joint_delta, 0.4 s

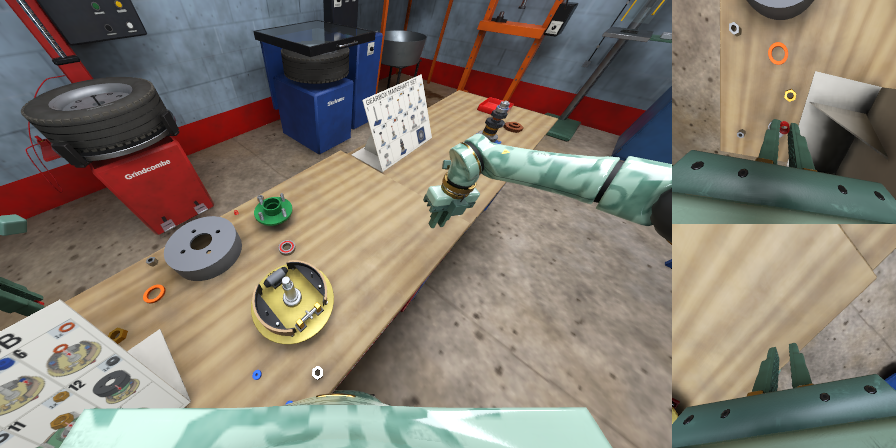R joints 89 43 -102 81 -118 87 4, 535 -283 107, 0 0 -100, 16 -99 0, 16. L joints 94 108 -94 118 -125 103 -69, 276 530 197, 0 2 -100, -73 -68 -1, 13. Torso joints 371. Base. Head 0 50. Camera 132 0 583, 64 0 -77, 0 -100 0

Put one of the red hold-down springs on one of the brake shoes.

L502417591608497612638487
